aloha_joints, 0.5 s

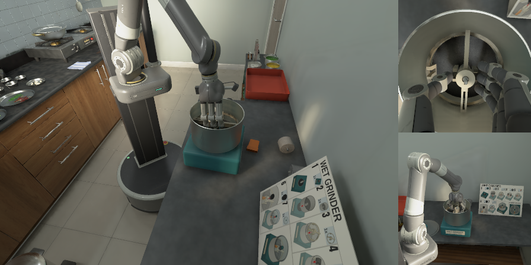R joints -37 17 -16 117 1 45 46, 516 214 214, 12 11 -99, 71 -70 0, 53, tips 0 -39 176, 30 36 178, 0 38 178, -30 36 178. Torso joints 745. Base. Camera 1068 -176 727, -66 36 -66, 50 86 -3
[-0.648, 0.301, -0.272, 2.041, 0.024, 0.777, 0.800, 0.35, 0.000, -0.039, 0.176, 0.030, 0.036, 0.178, 0.000, 0.038, 0.178, -0.030, 0.036, 0.178, 0.745, 0.000, 0.000, 0.000]

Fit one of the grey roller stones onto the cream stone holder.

[-0.681, 0.222, -0.293, 1.982, -0.093, 0.922, 0.834, 0.47, 0.000, -0.053, 0.176, 0.030, 0.050, 0.178, 0.000, 0.050, 0.178, -0.030, 0.050, 0.178, 0.745, 0.000, 0.000, 0.000]
